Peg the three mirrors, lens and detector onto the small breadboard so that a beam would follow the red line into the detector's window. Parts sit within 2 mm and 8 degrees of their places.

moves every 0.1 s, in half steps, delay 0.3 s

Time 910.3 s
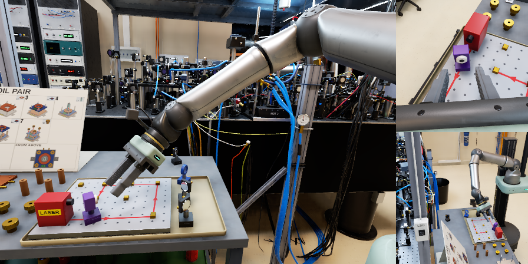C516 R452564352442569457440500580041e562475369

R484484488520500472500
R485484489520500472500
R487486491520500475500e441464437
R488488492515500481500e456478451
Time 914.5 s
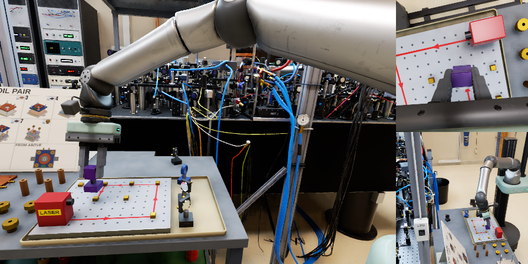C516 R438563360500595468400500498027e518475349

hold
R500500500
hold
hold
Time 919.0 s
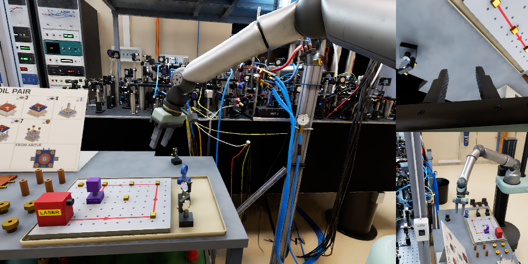C516 R469560413464593510447489416042e561467366

R534506546507478496500
R521502528504488498500
R510504512501494499500
hold
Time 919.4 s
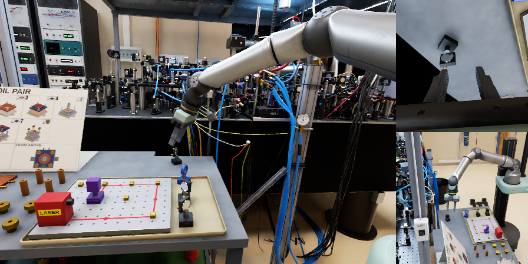C516 R481562428464593510469498405042e569476370

hold
hold
R492520503e492520506
R483542506e483538509
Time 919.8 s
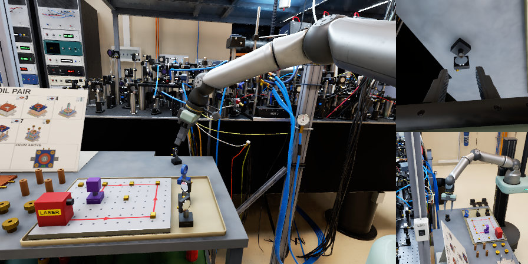C516 R484562432464593509475500403042e570479371

R479554508
R482552505
R486538503
R492522503
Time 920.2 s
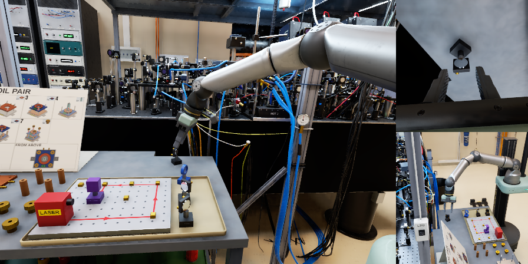C516 R482567433465593509475500403042e568483372

R496510502
hold
R500500500
R500500500500500500460
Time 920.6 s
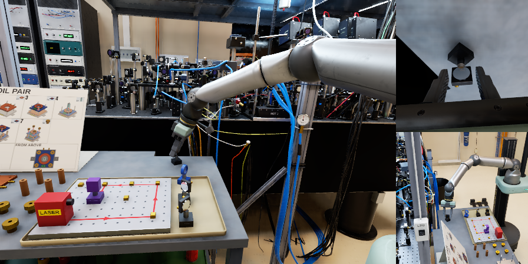C516 R479575433465593509475500403042e564489373

R500500500500500500460
R500500500500500500471
hold
hold
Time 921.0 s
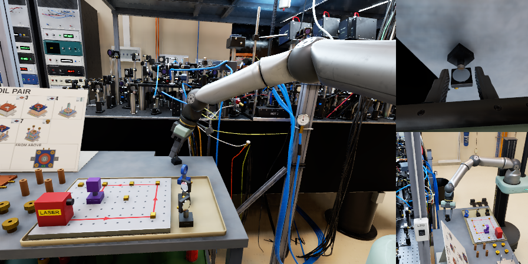C516 R479576434465593509475500403029e564490373

hold
R499480499500502500500
R497460497
R487448485500506500500
R472448468500510500500
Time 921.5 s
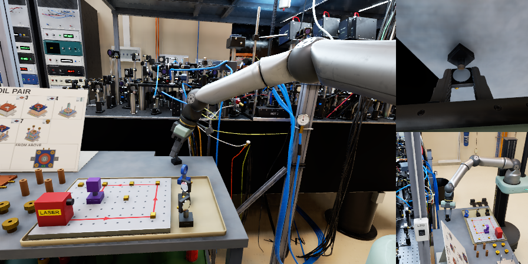C516 R479576433465593509475500403029e564490373

R454454449500514500500
R441466434500516500500e468448478
R435478426500516500500e460454476
R434486424500516500500e450456472
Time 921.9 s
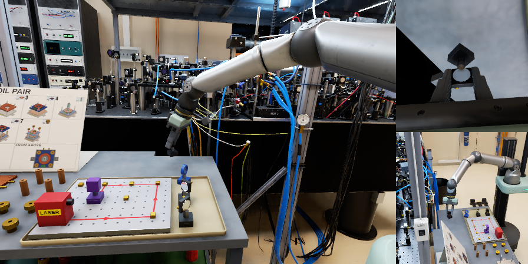C516 R474564429465593511469500405029e563481371

R432492423500516500500e441462469
R431496422500516500500e438468467
R431500422500516500500
R432504423500516500500
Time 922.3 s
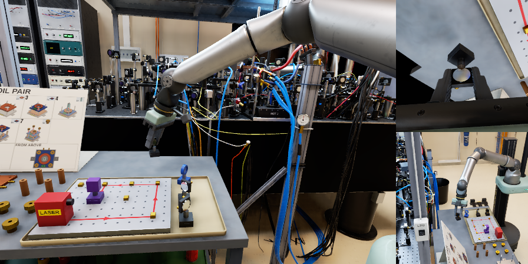C516 R460560412467593516457500410029e554470365

R432506423500516500500
R435510426500516500500
R446516438500512500500
R459522453500510500500
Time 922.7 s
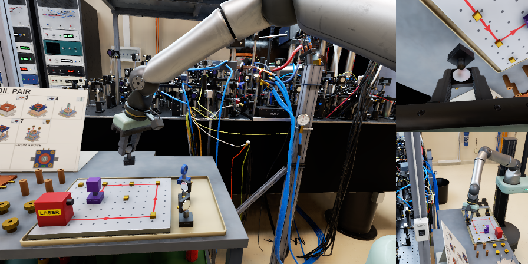C516 R444561395469593520446500416029e539464357

R478522474e471514490
R491520489500502500500e489514500
R499512499
hold
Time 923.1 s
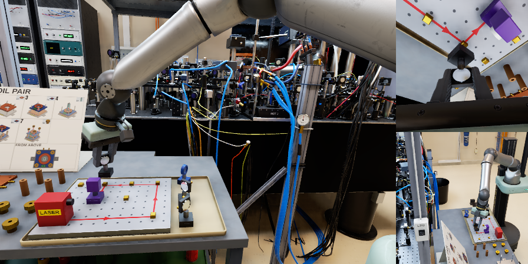C516 R433565383471593523439500421029e526463349

hold
hold
R501508501500502500500
R503514503
R501514501
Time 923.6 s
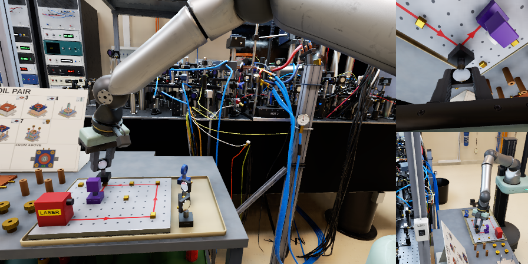C516 R433567382471593523438500421029e524465349

R500512500
R500510500
R500510500
R500510500
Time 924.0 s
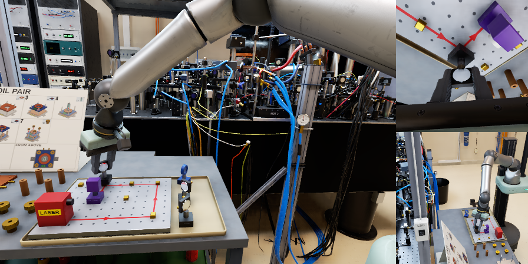C516 R433569382471593523438500422029e523466349

R500508500
R501504501
hold
hold
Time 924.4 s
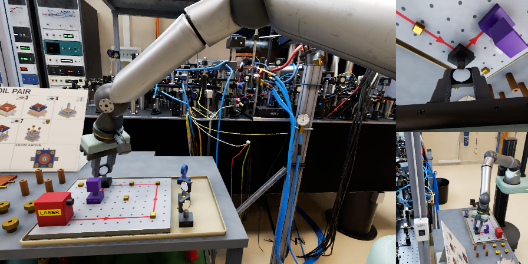C516 R433572382471593523438500422029e523467349

R500502500500500500514
R500500500
R500498500
hold
hold
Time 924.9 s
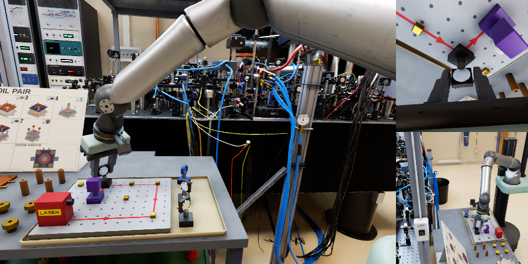C516 R433572382471593523438500422043e523467349

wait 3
R504482498
R508460497
R520444497501498499500
R535440497501494496500
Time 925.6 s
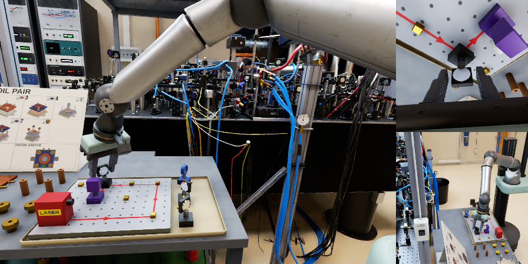C516 R433571382471593523438500422043e523467349

R559448501503492494500e554448501
R581464507504490493500e562450504
R595482515504488493500e565454504
R601494518505486491500e565460504
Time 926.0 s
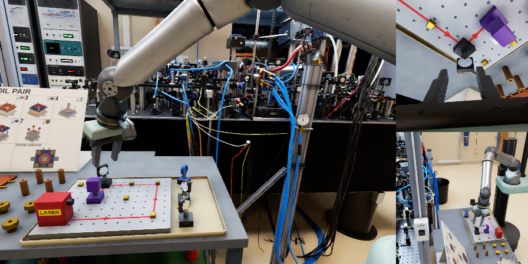C516 R438560382472593523439501420043e528458347

R603504519504488490500e562470504
R603510519503488491500
R601516521503488491500
R600518519503488491500
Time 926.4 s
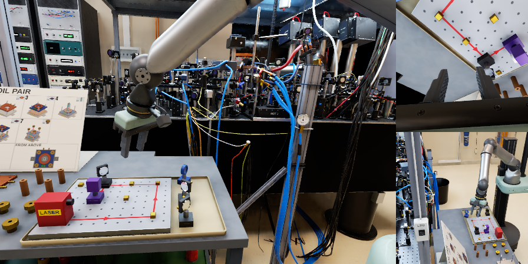C516 R458555384475594524447508416043e543448348

R590518518503488491500e550488505
R577516514501490493500e544494506
R554512510501494496500e528496502
R533506506
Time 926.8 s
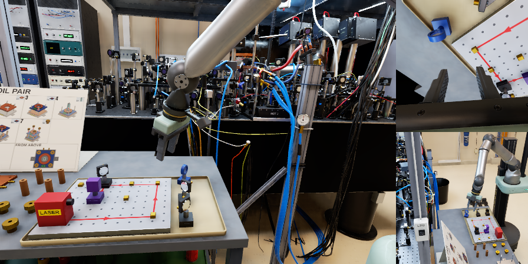C516 R480558388479595524456513411043e555442348

R516502504500498497500
hold
R497500500500500500500
hold
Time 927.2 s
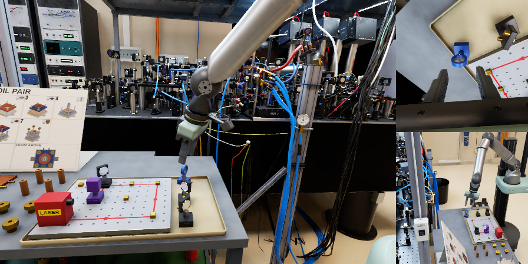C516 R493561391480595524461515409043e562441348

R499504501
R496522507
R492542512
R489554515
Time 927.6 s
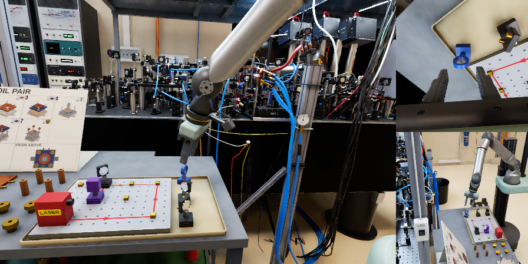C516 R493561391481595524462515409043e562441349

R491552513
R493538510e482526516
R495522506e490518510
R497510503e493508504
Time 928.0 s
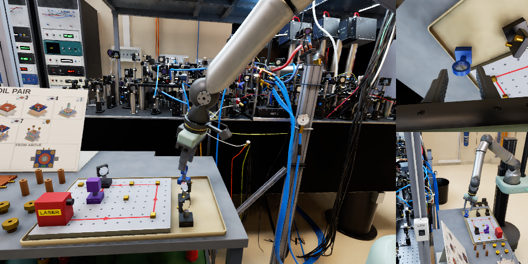C516 R492569393481595524462515409043e558446352

R500504500e496502502
Re499500499
R501500499500500500460
R500500500500500500460
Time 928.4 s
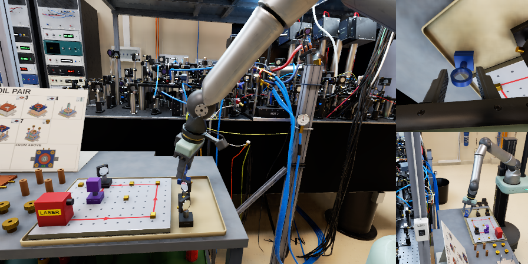C516 R491575395481595524462515409043e555451355

R500500500500500500462
hold
hold
hold
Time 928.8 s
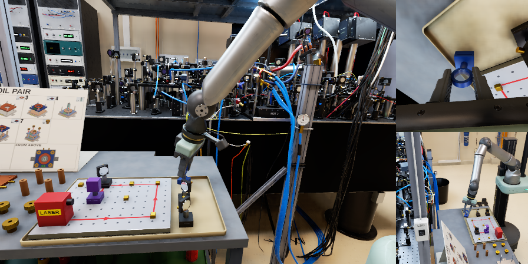C516 R491575395481595524461515409030e555450354

R499484499
R496466499500496500500
R487450496500488500500
R471444492500482500500
R449452485500476500500e513500504
R428466477500472500500e495514511
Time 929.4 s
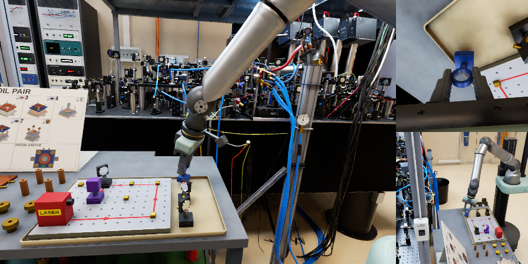C516 R490571394481595524463516409030e557449353

R414480475500472500500e475526515
R409492472500470500500
R407504470500470500500
R413510473501472501500
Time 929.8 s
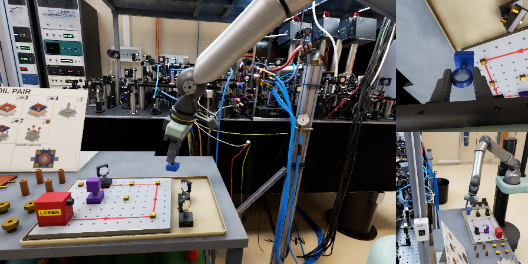C516 R480561391477595520479515403030e559448354

R428518477501476501500
R451524485500482500500
R474526492499488501500e488532513
R491522497e498522511
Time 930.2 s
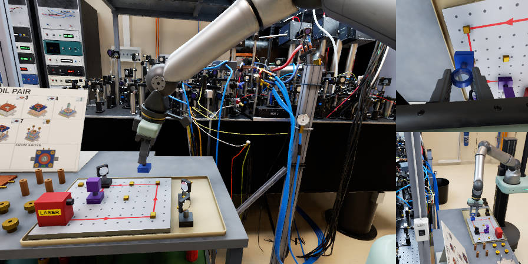C516 R460561385473595515502516401030e549457357

R500510500501498501500
hold
hold
R500500500
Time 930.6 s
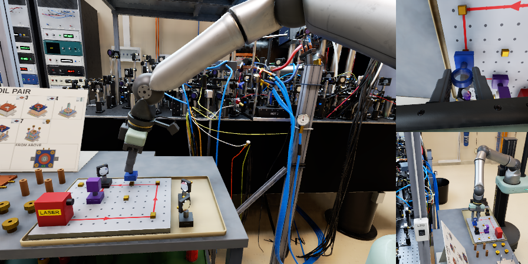C516 R453566383472595512511515402030e545464359

R500502500
R501508501497500500500
R503514503496500502500
R501514501
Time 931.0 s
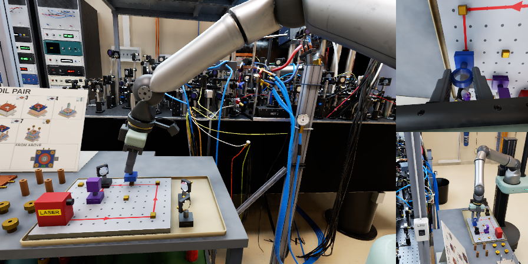C516 R453567383471595512512516402030e545463359

R500510500
R500510500
R500510500
R500510500
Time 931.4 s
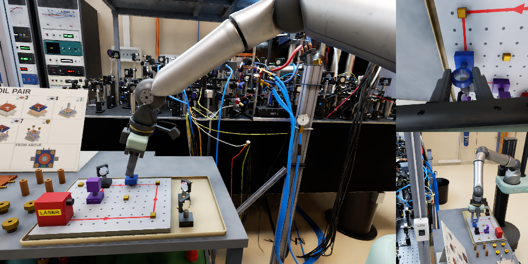C516 R453569383471595510512514402030e545466361

R500510500
hold
hold
R500502500500500500515
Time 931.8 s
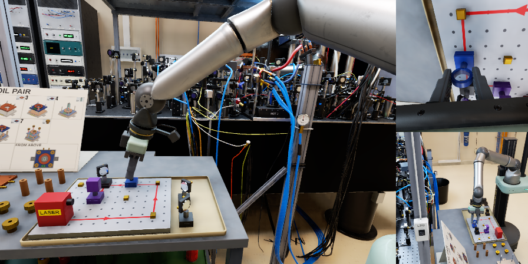C516 R453572383471595510512514402031e544467361

R500500500500500500511
hold
hold
hold
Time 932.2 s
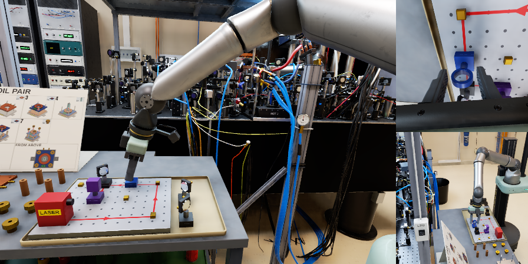C516 R453572383471595511511515402045e544467361

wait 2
R503482497
R508464494
R521454492501492501500
R532454492503480500500e550474503
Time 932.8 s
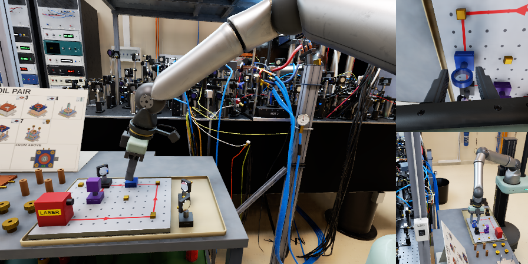C516 R453571383471595511512514402041e544467361

R546462489501472499500
R559476487501468499500
R565486487500466497500
R566494485497466497500
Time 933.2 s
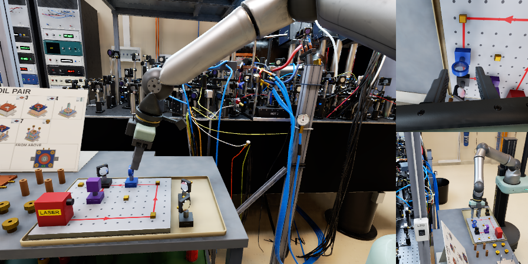C516 R459561381470595509521516404041e551460360

R565500487496466496500e568518518
R565502487494466495500
R565504487491466495500
R565506487490466493500
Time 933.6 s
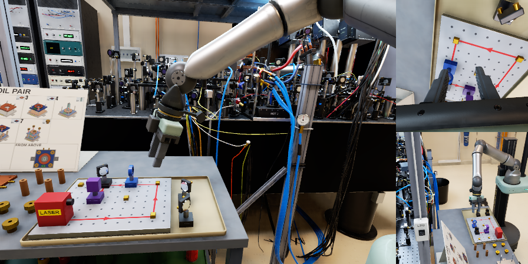C516 R473559378470595501546515412041e566458362

R562508487487468493500
R556508487487470493500
R544506491490476496500
R530504495493484496500
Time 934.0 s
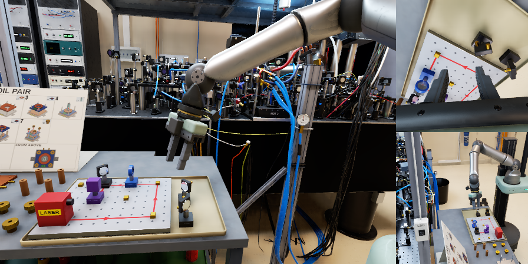C516 R487560375476596487568507427041e580463365

R514502497
R504500498499498499500
hold
hold
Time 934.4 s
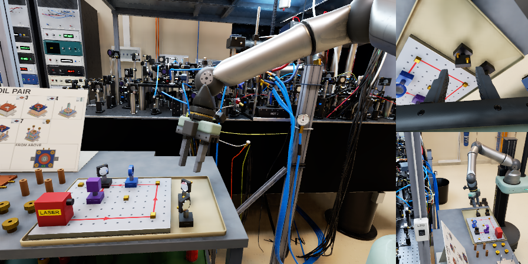C516 R496561373482596477578500438041e587468366

R497524497e497518509
R494548495
R490556490
R490552488
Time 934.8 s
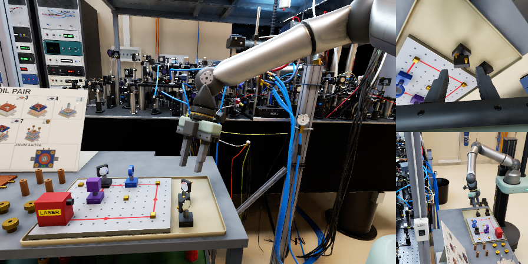C516 R496561373482596477579500438041e587468366

R493540490
R497524494
R497510497
hold
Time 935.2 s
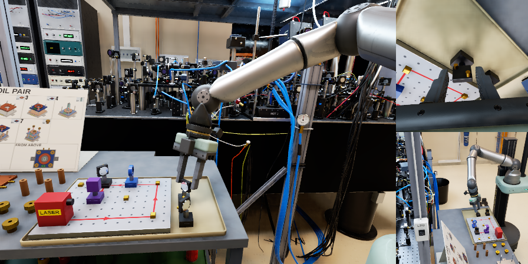C516 R494573371482596477579500438041e583474369

hold
R501500499500502500460
R500500500500502500460
R501500501500500500471
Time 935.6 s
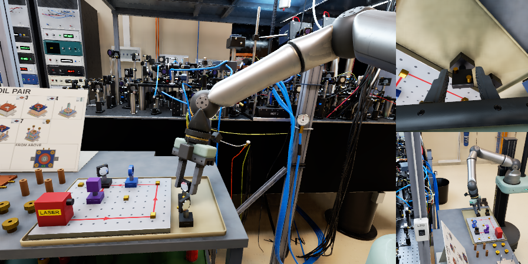C516 R494575370482596477579500438041e582475370

hold
hold
hold
hold
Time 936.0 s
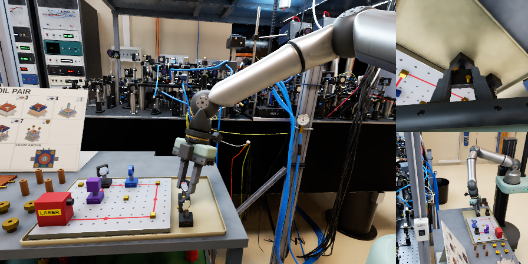C516 R494575370482596477578500438029e582475370

hold
R500486500500504500500
R499472499500510500500e510482493
R497466497500520500500e511472488
R494466497500532500500e507462484
R491468495500538500500
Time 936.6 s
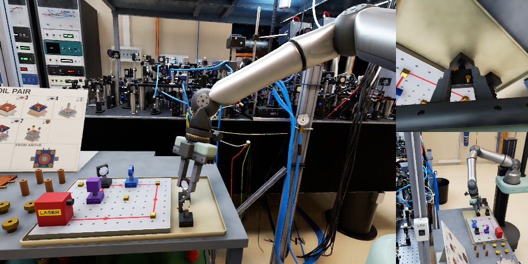C516 R494573370481596478577500436029e583474369

R490472490500538500500
R488476486500538500500
R487478482500538500500
R484484479500538500500
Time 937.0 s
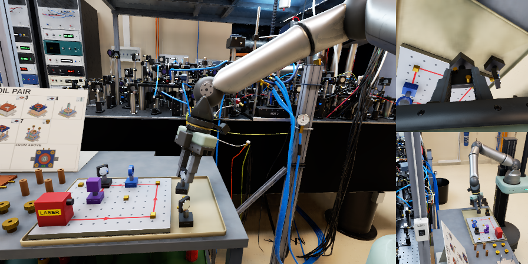C516 R492566369476596483559500419029e584466366

R482488478500538500500
R484492476500538500500e467458471
R484494476500538500500e461458469
R481496477499538501500
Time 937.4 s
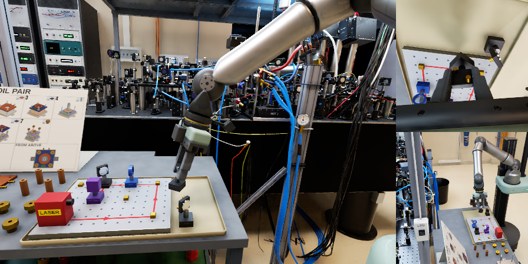C516 R489562365472596491532500405029e579455360

R482496475500538500500
R485500475500538500500
R482500475500538500500
R484502476500538500500
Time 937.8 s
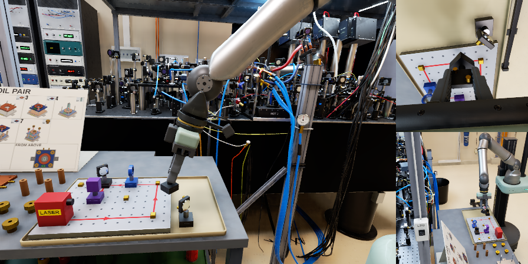C516 R485561360470596499503500400029e570445353

R484504476500538500500
R484506476500538500500
R485508478500538500500
R487514479500540500500
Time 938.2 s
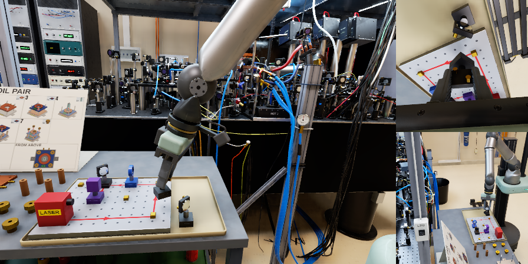C516 R481561354471596508474500403029e556436341

R490520485501538499500e438498450
R494522492501526499500e452504466
R500522497500516500500e463506479
Re478504488
